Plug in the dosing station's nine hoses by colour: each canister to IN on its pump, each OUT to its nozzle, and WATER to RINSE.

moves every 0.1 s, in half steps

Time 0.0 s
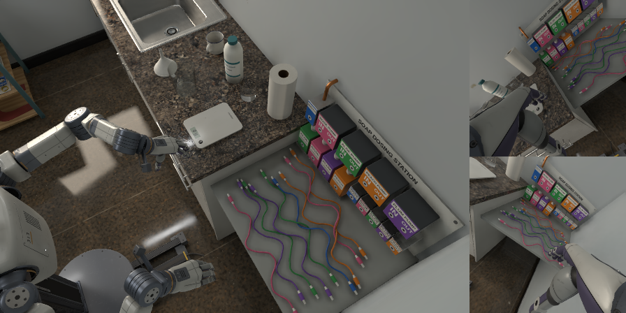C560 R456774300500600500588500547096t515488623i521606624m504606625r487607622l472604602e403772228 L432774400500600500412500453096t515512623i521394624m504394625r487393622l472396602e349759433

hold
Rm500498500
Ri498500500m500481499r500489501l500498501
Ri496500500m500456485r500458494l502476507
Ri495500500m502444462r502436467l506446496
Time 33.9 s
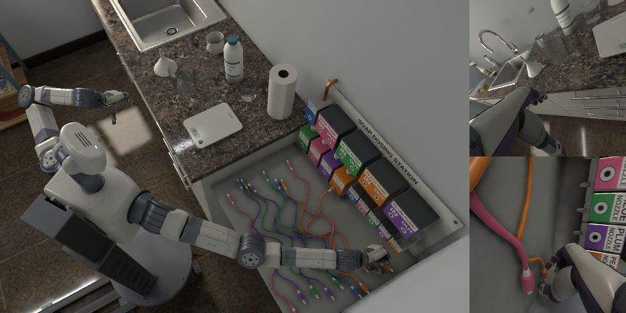C560 R625841322564564457556500583016t515525624i515569625m507544574r490540566l479539560e502805328 L368794473500600500454500411096t515512623i521394624m504394625r487393622l472396602e282775477

hold
hold
Ri500499500
Rt501506499i501494499m500500498r500500498l500500499
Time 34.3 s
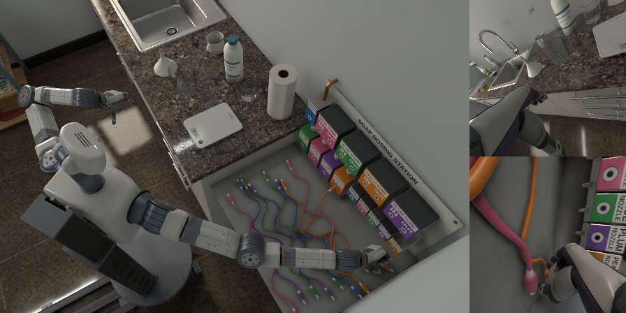C560 R625842322564564457556500583016t515525624i515569625m507544574r490540566l479539560e502806328 L368795473500600500454500411096t515512623i521394624m504394625r487393622l472396602e282775477

Rt501507499i501493499m500500497r500500497l500500497
Rm500500497l501500497
Rt500504499i500496499m500500497r500500497
Rt500501500i500499500m500500497r500500497l501501497
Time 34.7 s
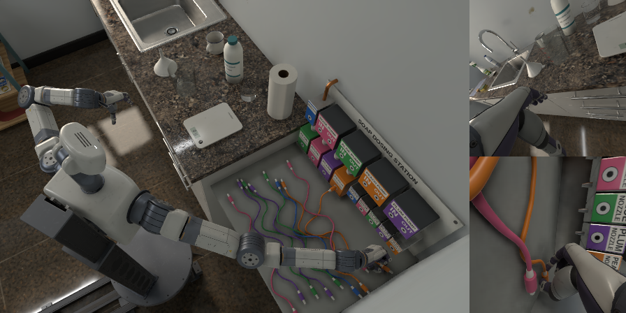C560 R625842322564564457556500583007t516532623i516563624m507544571r490540563l479539557e502806328 L368795473500600500454500411096t515512623i521394624m504394625r487393622l472396602e282775477

Rt500498500i500501500m500500497
Rt500495501i499504501m500500497r500501498l500501499
Rm499500500r500501500
Rm500500502r500500502l500500502
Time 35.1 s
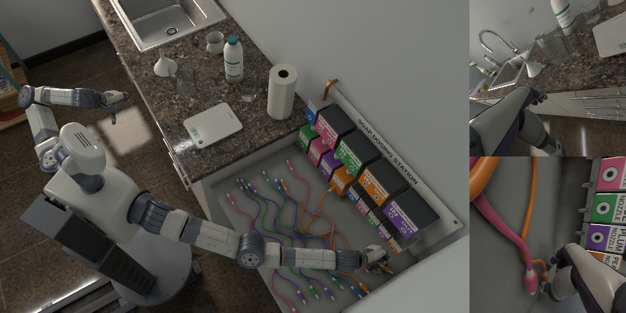C560 R625842322564564457556500583011t515529623i515565625m507544568r490541561l479540555e502806328 L368794473500600500454500411096t515512623i521394624m504394625r487393622l472396602e282775477

R500502500500502500500t500501500i500499500m500500503
R503502500501512501500t501506499i501494499r500500501
R504502498502520504500t501511498i501489497m500500498r500501498l500501498
R504502498502518504500m500500497r500500497l500500498
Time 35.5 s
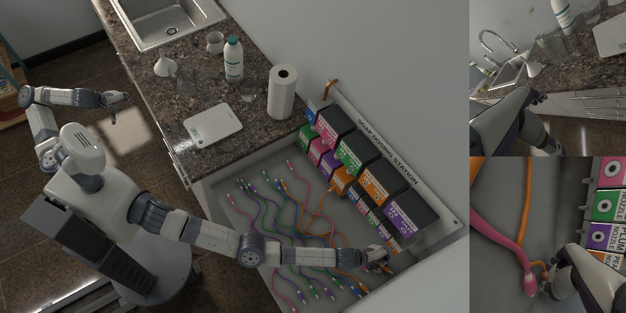C560 R625842321560565453562500579005t515533623i516562624m507543570r490541562l479540556e502805329 L367794473500600500454500411096t515512623i521394624m504394625r487393622l472396602e282775477

Rt501509498i501490497m500500497r500500497l500500498
Rt501506499i501494499m500500497r500500497l500501498
Rt501508498i501492498m500500497l500501498
Rt502511497i502489497m500500497r500501497l500501498
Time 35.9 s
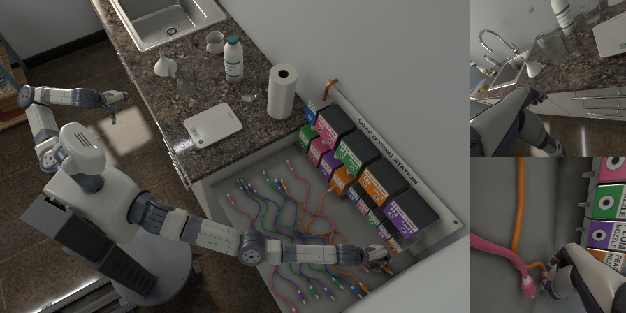C560 R625842321557566451565500576003t515534623i516561624m507544566r490541559l478541553e503805330 L368794473500600500454500411096t515512623i521394624m504394625r487393622l472396602e282775477

Rt502513495i503487495m500501498l500501498
Rt502516494i503485494m500501498
R499500499t502518493i503482493r499501499
R487482488501498501500t502518493i503481492m500501499
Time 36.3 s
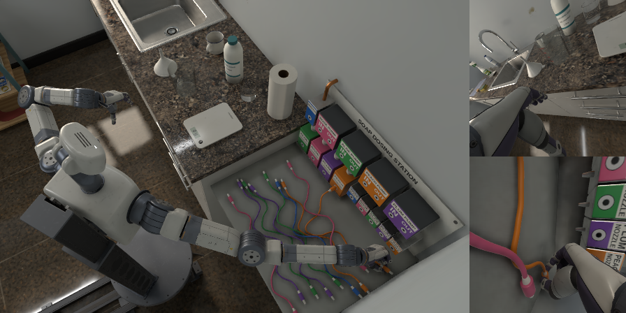C560 R625842321557566451565500576002t516535623i516560624m507545563r490542557l478542551e503805330 L368795473500600500454500411096t515512623i521394624m504394625r487393622l472396602e282775477

R475460477503496503500t502517494i503482493l500500499e477522450
R460452494505484512500t501510497i501489496m500501499r500501499
R448462526509470526500t500506499i499492498
R442466556512458535500t501508498i499491498
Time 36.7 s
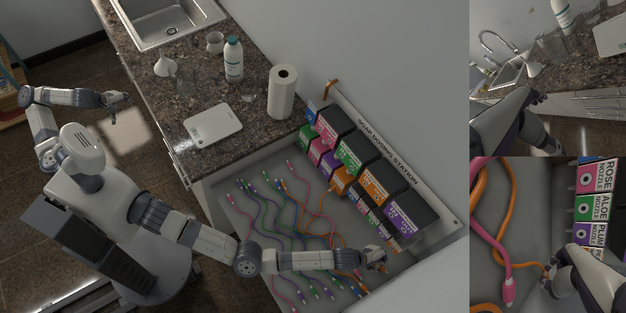C560 R618835321556572459556503583004t515534623i516560624m507546562r490543556l478542550e499807321 L368794473500600500454500411096t515512623i521394624m504394625r487393622l472396602e282775476

R442464571515452535500t501512496i501489496
R441456578517448529500t502515495i502486495
R441446584518446524500t503517494i503484494
R444430587519444517500t503519493i503482493
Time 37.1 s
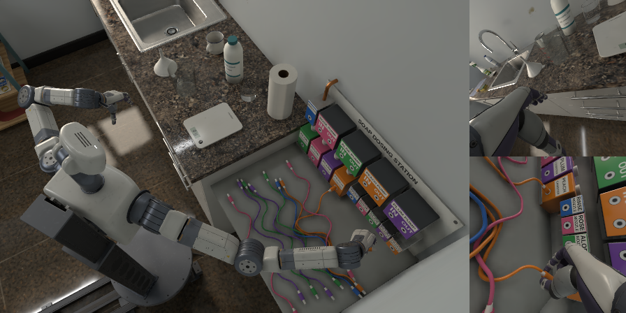C560 R608828335550585483529502596003t515534623i516560624m507546562r490543556l478542550e501801322 L368795473500600500454500411096t515512623i521394624m504394625r487393622l472396602e282775476

R447420589519444512500t504522491i504480491
R450414589517444502500
R452410586515444492500t504522491i504479491
R456408582509446481500
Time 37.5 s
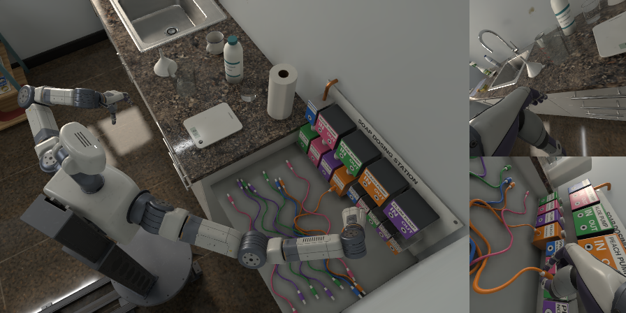C560 R596810357548587515485491599002t515535623i520560625m507546562r490543556l478542550e504794326 L368794473500600500454500411096t515512623i521394624m504394625r487393622l472396602e282775477

R462406576504450471500
R467414567496458462500t506521492i496479491
R475422555492466458500t509519492i495479490
R500446545491478465500t511519493i493479490
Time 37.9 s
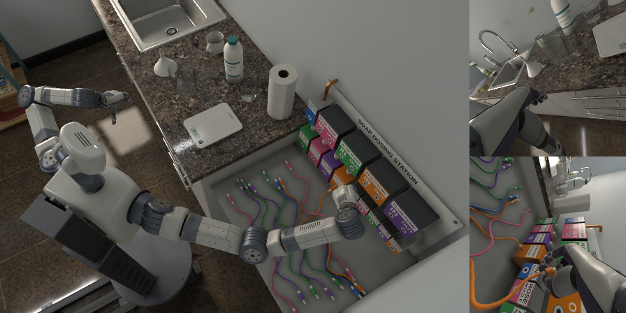C560 R591794370559576528458499591000t511540621i529555624m507546562r490543556l478542550e505792329 L368795473500600500454500411096t515512623i521394624m504394625r487393622l472396602e282775477

R525466538493488478500t506513495i494487494
R527484527497494489500t507513496i501486494
Rt503508498i501493498
Rt503508497i500492497m500499501
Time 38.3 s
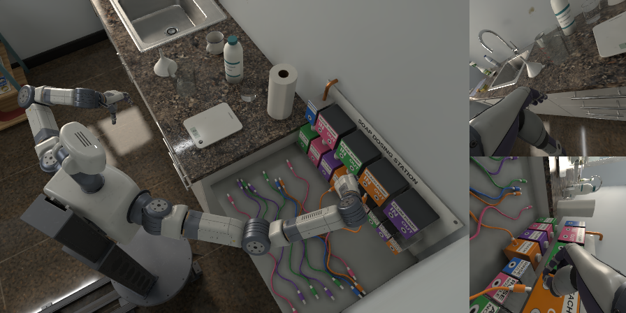C560 R594788377566568530451510586000t513543621i517552622m507546562r490543556l478542550e507787335 L368795473500600500454500411096t515512623i521394624m504394625r487393622l472396602e282775476

Rt502495503i499507503m500498506r500498505l501498505
Rt502498503i499503503m499498512r500497511l501497509
Rr500498510
Rt501503501i500497501
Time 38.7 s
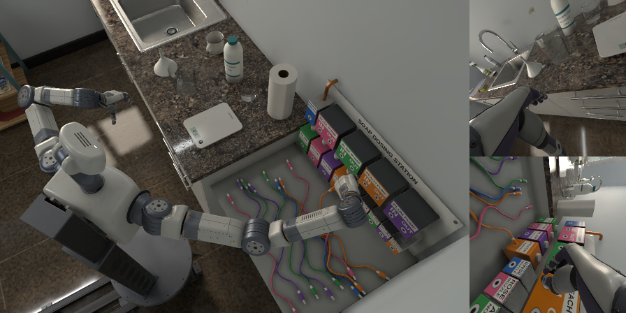C560 R594788377566568530451510586000t514540624i516556626m506543572r490540565l479539558e507788334 L368794473500600500454500411096t515512623i521394624m504394625r487393622l472396602e282775476

Rt501502499i501495499
Rt501512496i502487495m500500499r500500499l500500499
R504510493501504501500t501509497i502490496
R509528481503510505500t500499499i500501499l501500500
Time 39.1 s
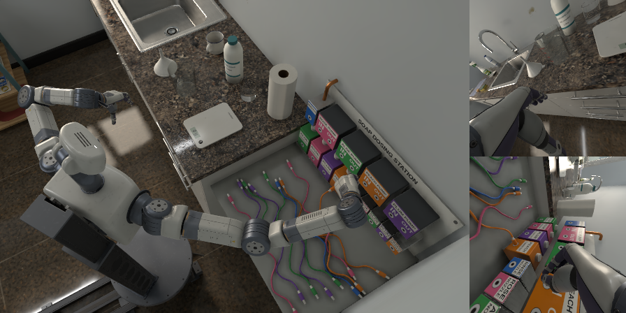C560 R594788377567568530451509587000t515542624i517552625m506543573r490540566l478539559e507788334 L368794473500600500454500411096t515512623i521394624m504394625r487393622l472396602e282775476

R520546459505520507500t500487500i499512500m500500501r500500501
R530560436506530508500t500483500i498516500
R538562419506538508500l500500501
R543560407506542508500
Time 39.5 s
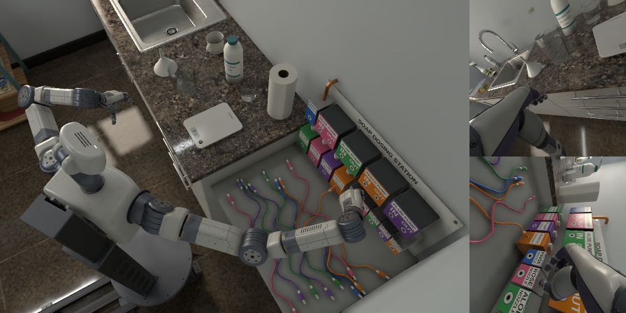C560 R600799364568571520468503595012t515528624i515566625m506543574r490540566l479539559e504793327 L368794473500600500454500411096t515512623i521394624m504394625r487393622l472396602e282775476

R546554404503544505500
R546550404500546503500
R547550402499548499500
R550552402498550496500
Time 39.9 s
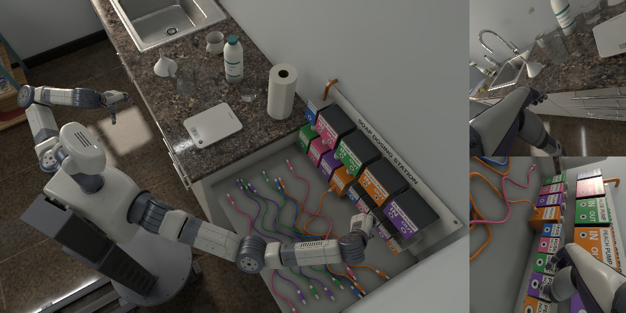C560 R609810343569572500500501600016t515525624i515569625m506543574r490540566l479539560e502797322 L368794473500600500454500411096t515512623i521394624m504394625r487393622l472396602e282775476

R549552407497550495500
R546556410497552492500
R541560421497552489500
R536566433496552486500
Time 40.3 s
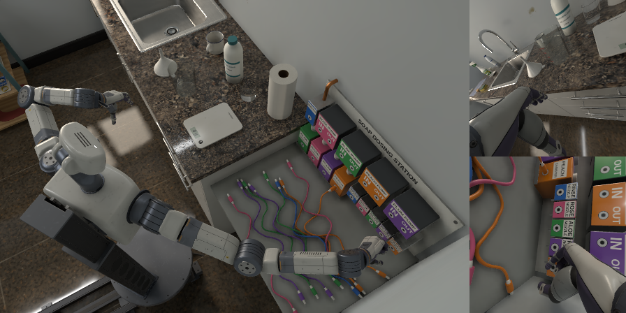C560 R617821324568569474535501594016t515525624i515569625m506543574r490540566l479539560e500802321 L368795473500600500454500411096t515512623i521394624m504394625r487393622l472396602e282775476

R526568453495542488500
R513570477497524492500
R505556494
R501530501499502499500
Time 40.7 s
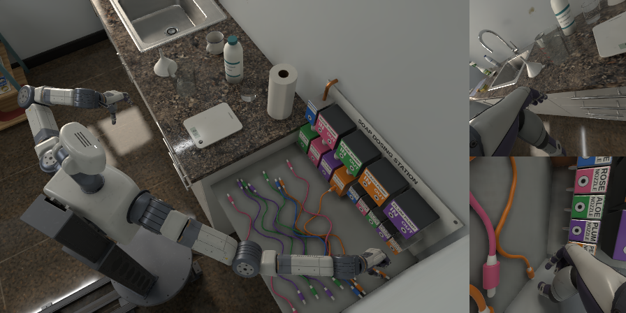C560 R621834316565565460552500585016t515525624i515569625m506543574r490540566l479539560e498809322 L368794473500600500454500411096t515512623i521394624m504394625r487393622l472396602e282775476

hold
hold
hold
hold
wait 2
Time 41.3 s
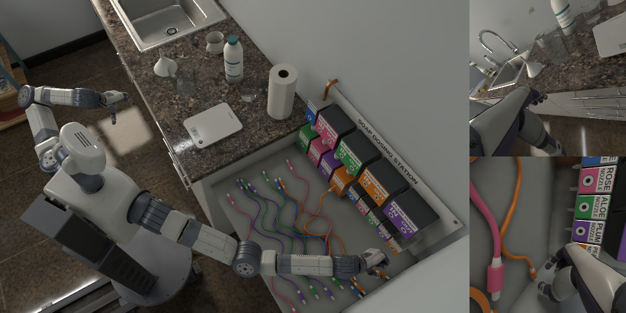C560 R621834317565564460553500585016t515525624i515569625m506543574r490540566l479539560e498810322 L368794473500600500454500411096t515512623i521394624m504394625r487393622l472396602e282775476

R500500500
hold
R500500497
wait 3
R500514500501506501500
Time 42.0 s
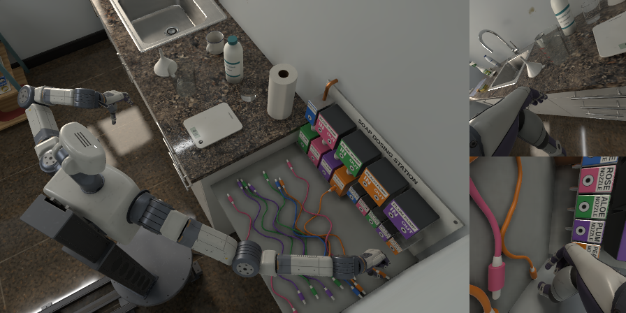C560 R621834316565564460553500585016t515525624i515569625m506543574r490540566l479539560e498810322 L368794473500600500454500411096t515512623i521394624m504394625r487393622l472396602e282775476

R503528500501510501500
R501534501
R500528500
R499522499
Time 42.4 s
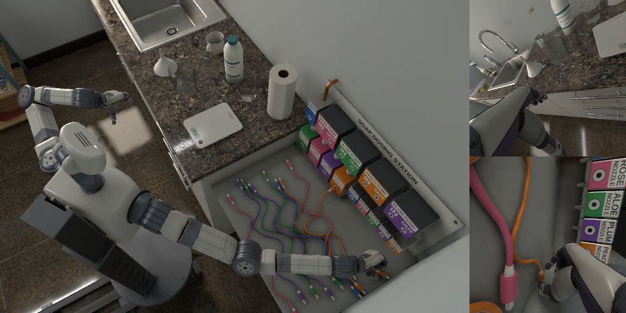C560 R621840316563565457556500583016t515525624i515569625m506543574r490540566l479539560e498811323 L368795473500600500454500411096t515512623i521394624m504394625r487393622l472396602e282775476

R500514500
hold
hold
R500500500
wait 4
R500502500t500505500i500496500
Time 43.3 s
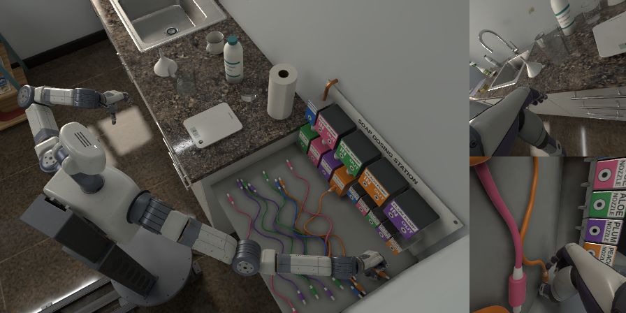C560 R621842316563565457556500583016t515525624i515569625m506543574r490540566l479539560e498812324 L368794473500600500454500411096t515512623i521394624m504394625r487393622l472396602e282775476

hold
Ri500496500
Rt500504500i500495500
R501502501i500495500
